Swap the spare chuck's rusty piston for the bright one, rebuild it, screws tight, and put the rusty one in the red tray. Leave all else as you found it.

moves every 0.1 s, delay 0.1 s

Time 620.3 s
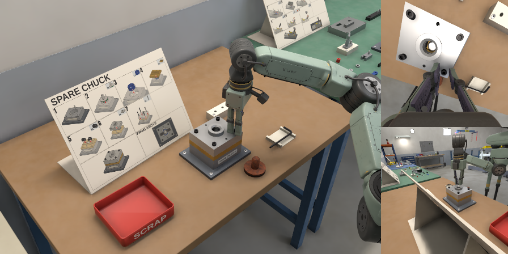C539 R535693486500600500544500590019e620660481

hold
hold
hold
hold
hold
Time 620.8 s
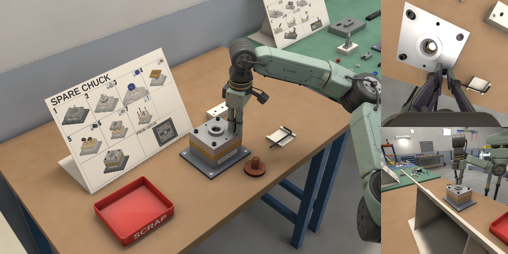C539 R535693486500600500544500590009e620660481

R500500500500502500500
R500500500500519500500
R500500500501540500500
R500500500501550500500e504481492
R500500500500553500500
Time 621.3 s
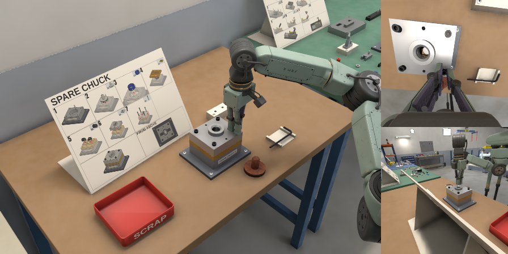C539 R535693486500600500576500565008e621658480

R500500500500552500500
R500500500500552500500e501493497
R499501500500552500500
R499501500500552500500e498502501
R499501500500553500500
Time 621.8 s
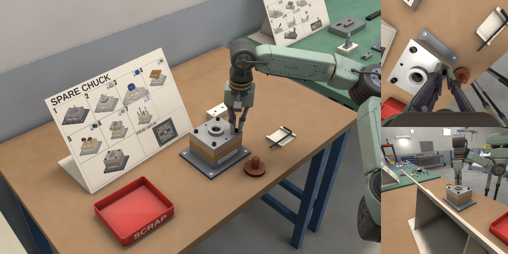C539 R535693486500600500597500474008e623650476

R499501500500553500500e500499499
R499501500500553500500e500500500
R499501500500552500500e499502501
R499501500501551500500e499501501
R499501500501551500500e499502501
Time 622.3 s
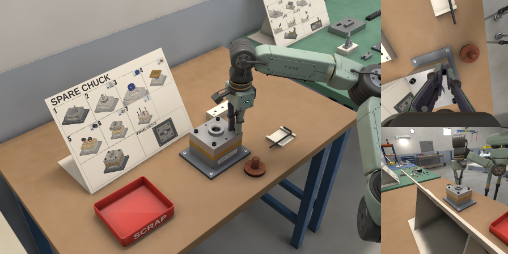C539 R535693485500600500531500405008e622651476

R499501501500553500500e499501501
R499501501500553500500e499501501
R499501501500553500500e500501500
R499501501500553500500e500502500
R499501501501552500500e500502501
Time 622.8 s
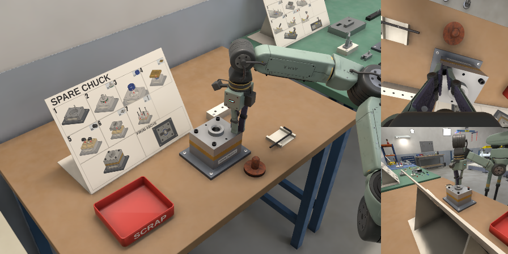C539 R534693485500600500438500422008e622651477

R500501501501552500500
R500501501500552500500e501499500
R500501501500553500500e500501500
R500501501501553500500e500503501
R500501501501553500500e500500500
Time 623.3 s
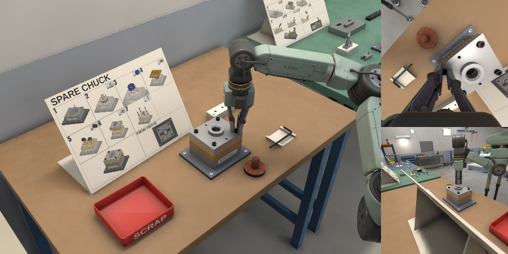C539 R534693486500600500400500508008e622651477

R500501501500553500500e500502501
R500501501500552500500e501498499
R500501501500553500500
R500500500500483500500e500502501
hold
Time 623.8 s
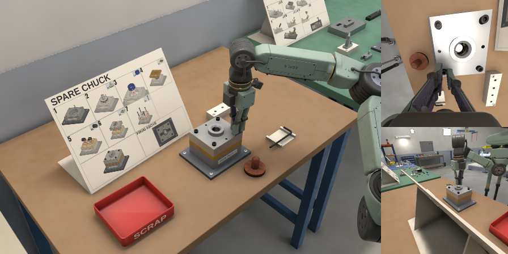C539 R534693486500600500443500582009e622649476

hold
hold
hold
R500501500500499500515
hold
hold
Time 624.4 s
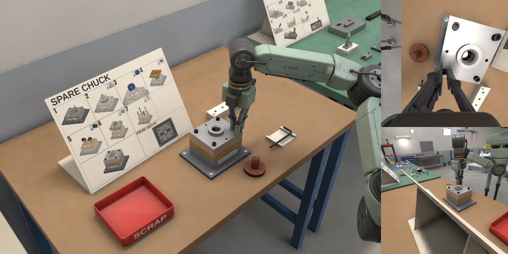C539 R534693486500600500419500558008e622651477

hold
hold
hold
hold
hold
R501488500
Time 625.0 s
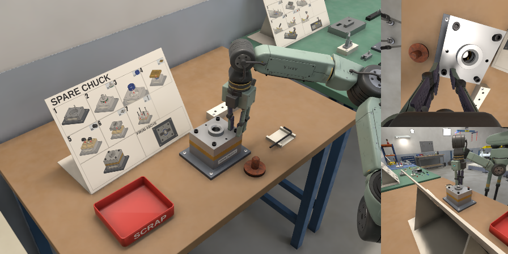C539 R534693486500600500418500558023e622651477

R505478501501500501491
R519478503504502504500
R534486507506504507500
R545495509507505509500
R551501510508506510500
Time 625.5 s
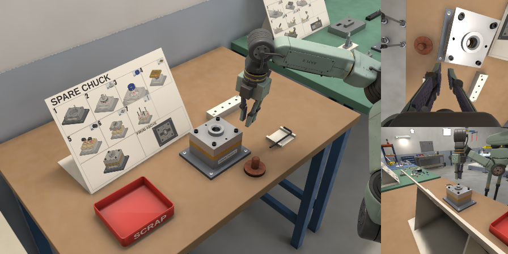C539 R545685488493600507421490560014e632648474

R554502510509506510500e568519480
R553502510509506510500
R551506511509506510500
R549510510509506510500
R537518509507505508500
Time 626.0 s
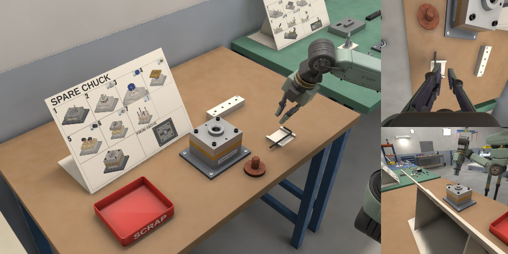C539 R573687493475593526433464565014e668659461

R523527508506504506500
R509533507504502505500
R502535505503502504500
R499532504502502502500
R497526502502501501500
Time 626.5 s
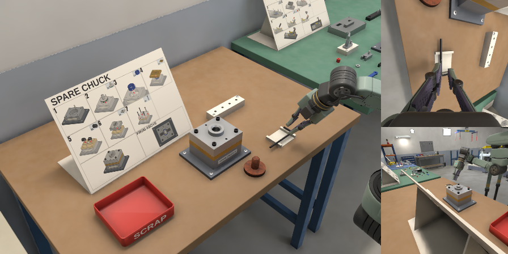C539 R582703497467587536441451565014e684675452

R498515501
hold
hold
hold
R498506503500501501500
R496511505
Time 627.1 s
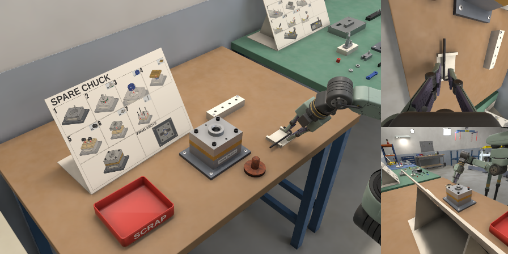C539 R581708498467587537442450564014e685679451

R496512505
R497510504e496507505
R496509504
R496508503
R498505502
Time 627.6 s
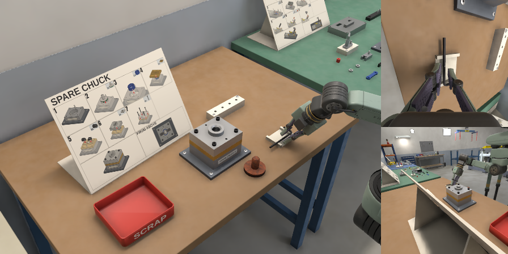C539 R579714500466586537443450565014e684683453

hold
hold
R500500500500500500485
hold
hold
hold
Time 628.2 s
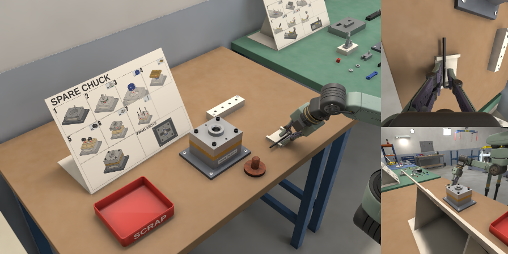C539 R579715501466586537443450565010e684683454

hold
hold
hold
hold
hold
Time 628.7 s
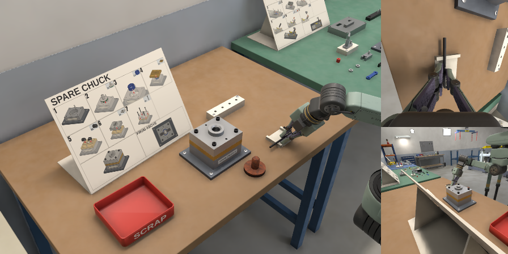C539 R579715501466586537443450565006e684683454

hold
R500488500
R500475500501499500500
R499467500503495498500
R497464500506490495500
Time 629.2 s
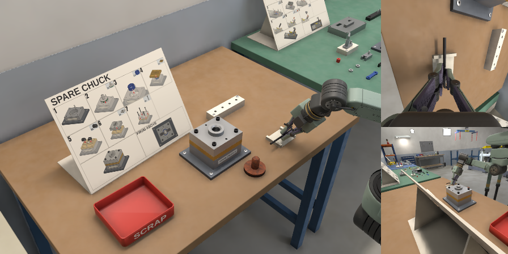C539 R579710501466586538442449564005e683681454

R494466501511482492500
R492470501516476489500
R491475502518473488500
R490479502518472487500
R489482502518472486500
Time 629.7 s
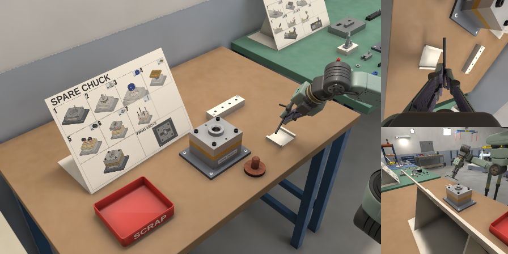C539 R575693501465583545418451528005e680672456

R487484502518473486500
R486486502518474486500
R484487502518474485500
R483488502519475484500
R481490502520475483500
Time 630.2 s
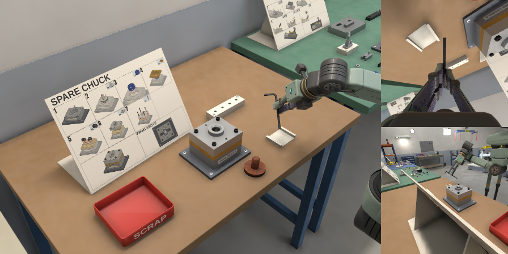C539 R568684502462576553408476469005e676668458

R480491502520475483500
R480491502519476483500
R480493502519477482500
R479494502519478482500
R478495502520478481500
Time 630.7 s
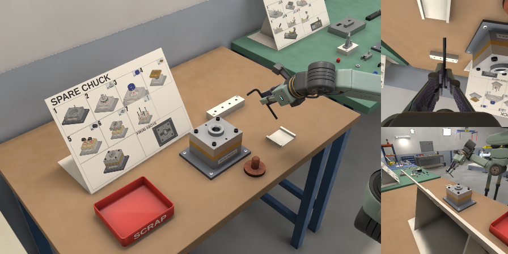C539 R558679503460568561432523430005e669661462

R479496502520479481500e486491506
R478497502520479480500e483502513
R478498503520480480500e482501513
R478499503521480479500e483501512
R478499502521480479500e482503512
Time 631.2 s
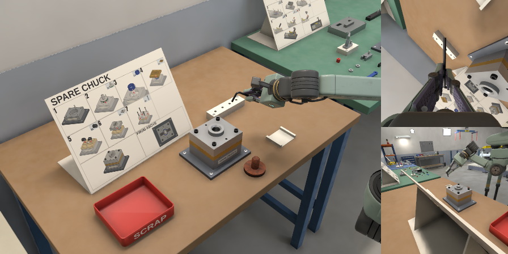C539 R545678505457559569479567429005e660658467

R479504502519482480500e484502510
R480508502518483482500e484510512
R486513501513488488500e491513510
R493516500506494494500e497509505
R498510500
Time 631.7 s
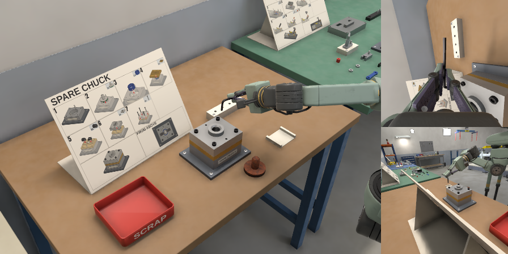C539 R535681506454550573524586456005e652661473

hold
hold
R500500500
R498500499
R496501497
R496501496
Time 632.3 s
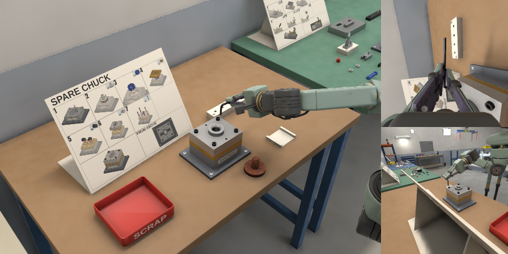C539 R534683506453550573527587458005e652662473

R495501496500500499500
R496501498
R498502499
R500503500499500500500
R500504500
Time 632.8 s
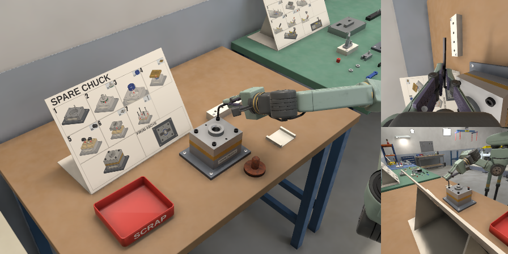C539 R532684504454550573527586458005e649661474

R500504500
R500503499
R500503500
R500504500
hold
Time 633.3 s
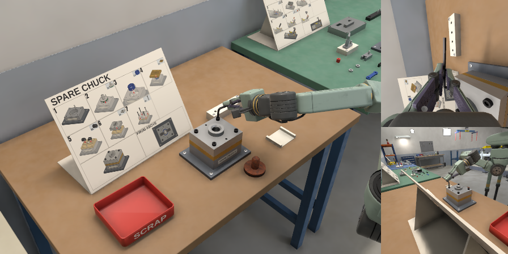C539 R532686504454551572527586457005e649662474

R500501500
hold
hold
R500501500500500500516
hold
hold
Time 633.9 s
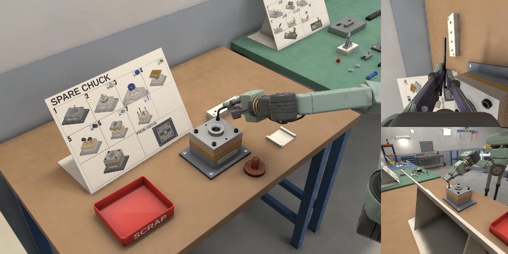C539 R532687504454551572527586457007e649663474

hold
hold
hold
hold
hold
R501500502491500497500
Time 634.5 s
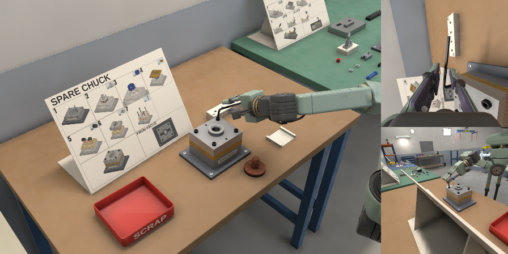C539 R532687504454551572527586457022e649663474

R502500504482500495500
R501500504478499493500
R500500504478498491500
R500500503479498490500
R500500502480498489500
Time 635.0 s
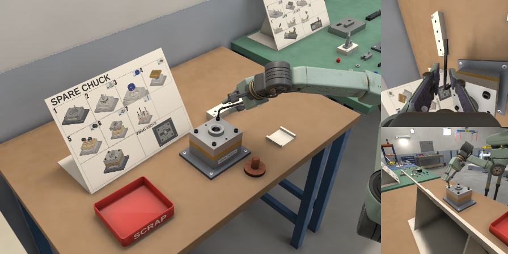C539 R532687506461577550537563432022e646661475

R500500502481498488500
R500500503481498487500
R500501503481498487500
R500501502481499488500
R500501502481499488500
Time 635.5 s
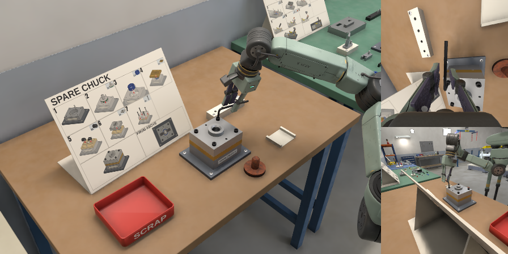C539 R533687507480597516550524417022e630658479

R500501502482498488500
R499501501490499493500
R499500500497500498500
hold
hold
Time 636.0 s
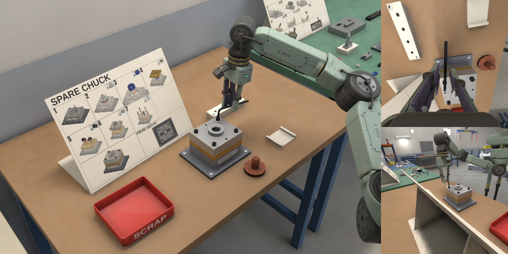C539 R532687508492600495554500416022e616658480

hold
hold
R501500500500500500478
hold
hold
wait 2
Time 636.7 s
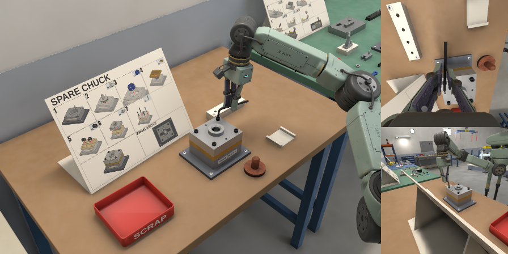C539 R533687508492600495553500415007e616658480

hold
hold
hold
hold
hold
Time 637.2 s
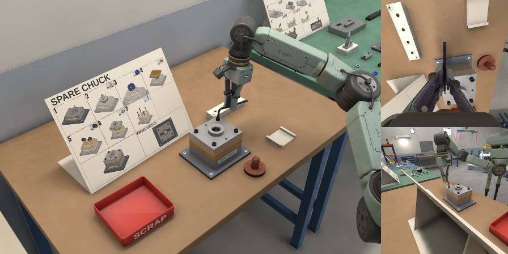C539 R533687508492600495553500415004e616658480

R500500498501504499500
R501498496502510496500
R501498494502515495500
R501498493502517495500
R501498493501517496500
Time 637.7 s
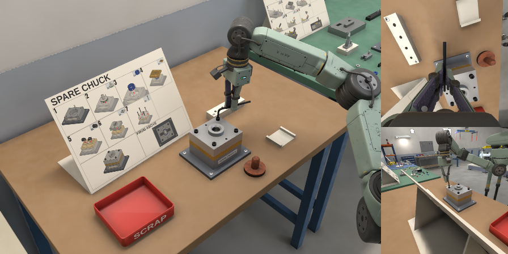C539 R533686506497600498539500408004e615655479

R501499493500517498500
R501500493500517500500
R501500493500517500500
R501500493500517500500
R500500493499518500500
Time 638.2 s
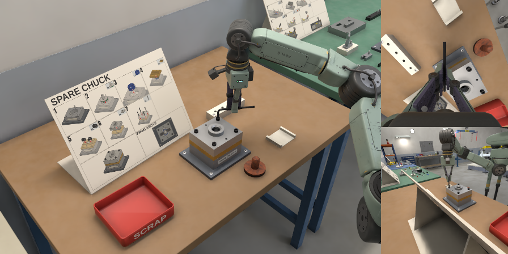C539 R534686502500600500509500400004e616652477

R500500493499518500500
R499500493500518500500
R499500493500518500500
R498500493500518500500
R498500493500518500500
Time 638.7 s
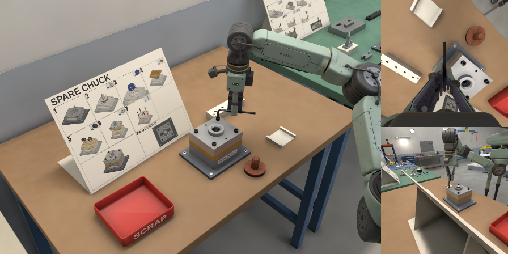C539 R534686498500600500478500402004e618649476

R498500493500518501500
R497501494500517501500e500499500
R498500496499512500500e500502501
R498500498499509500500e499503502
R498500498500508500500
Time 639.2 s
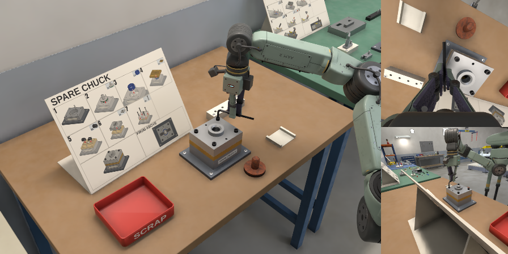C539 R533686495500600500456500410005e618648475

R498500498500508500500e499504502
R498500498500508501500
R498500498500507501500
Re499503501
hold
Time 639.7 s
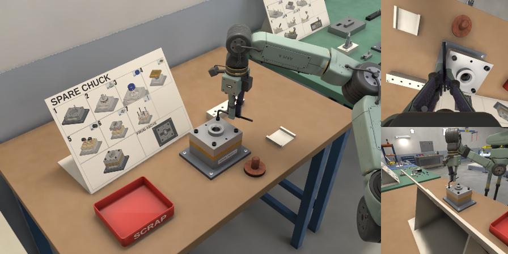C539 R532686494500600500448500414005e618649476

hold
R499500500500503500500
R498500498500506500500
R497500496500512501500
R496500495499516501500
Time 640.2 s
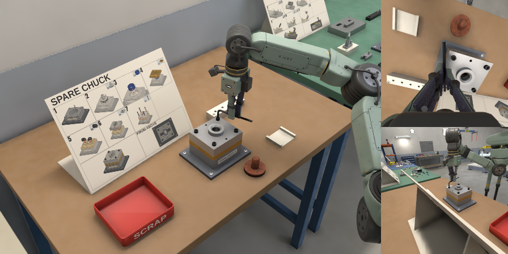C539 R532686494500600500445500416005e617650476

R495500495499518501500
R495500495499518501500e498498500
R494500495500518501500e497504503
R495500496500515501500e496507504
hold
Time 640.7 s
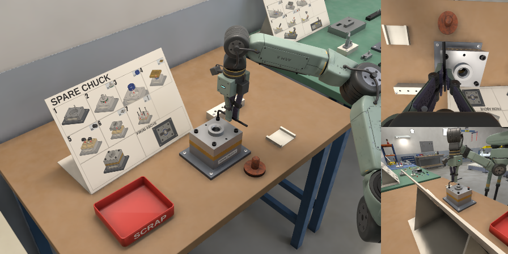C539 R530686491499600500426500433005e616649476

hold
hold
R500500501500499501500
R502500503500493501500
R503500504500490500500
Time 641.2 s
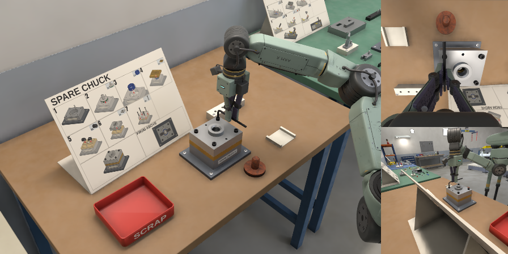C539 R530686491499600500426499433004e616651477

R503500505500489500500
R502498504500492500500
R501496502
R500489500501498500500
R499483498501495500500
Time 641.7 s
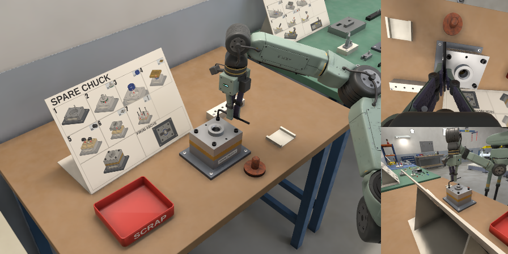C539 R531685493499600498436498424004e616652477

R498486492501484500500
R497492487501473500500
R497497485500468500500
R496499483500467499500
R496500483500467499500
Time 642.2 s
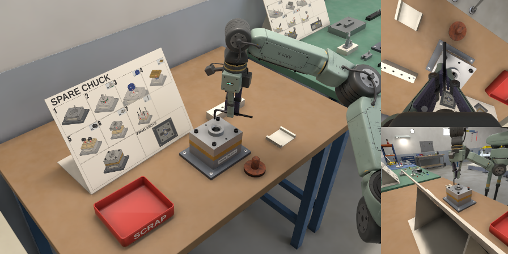C539 R530680487499600499472499404004e614651477

R496500484500466499500
R497501485499466500500
R496503485499469500500
R498508489500478500500
R499513493500487500500e502504502
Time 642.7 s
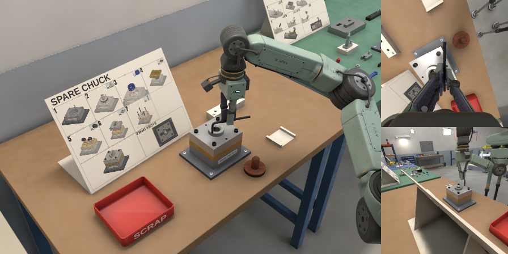C539 R528680479500600499531499405004e611655479

R500510498500495500500e503500500
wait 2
R500499500500500500500
hold
R500500498
R501500496
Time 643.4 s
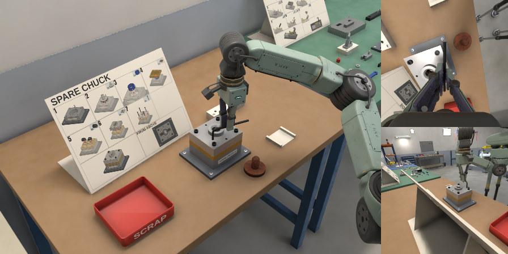C539 R528684478500600500538499408004e611656479

R502500495
R503500494500501501500
R503500495
R502501497
R500502499
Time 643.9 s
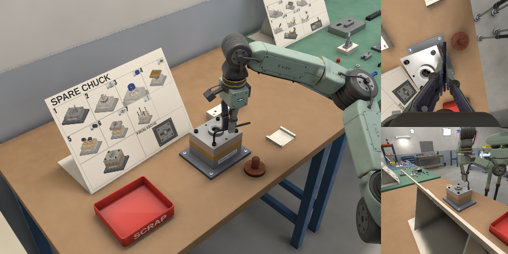C539 R529684475499600500537500407004e613656479

R499502500
R500502500
R500503500
R500503500
R500503500
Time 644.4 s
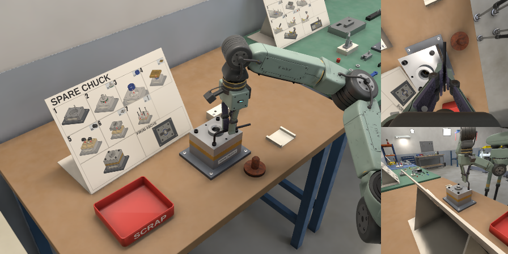C539 R529685475499600500537500407004e613657479

R500502500
R500501500
hold
hold
R501500497500507500500
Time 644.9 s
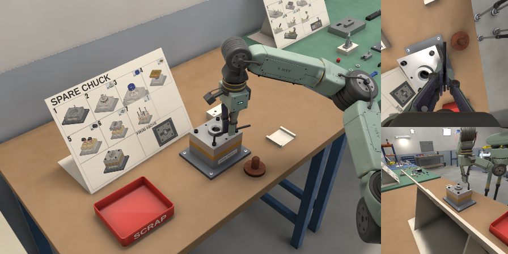C539 R529686475499600500537500407004e613657480

R502500494501514500500
R502500492501517500500
R501500493500517499500
R501500492499517499500
R501500492499518500500
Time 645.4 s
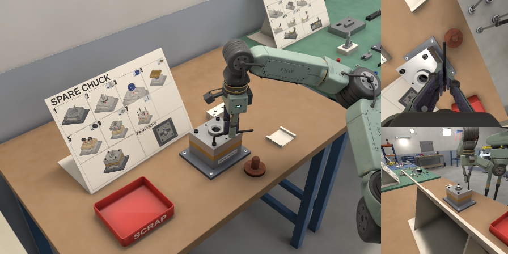C539 R530686472500600501514501401004e615654478

R500500491499519500500
R500500492499518500500
R500500493499514500500
R499500495500510499500
R499500495500509499500
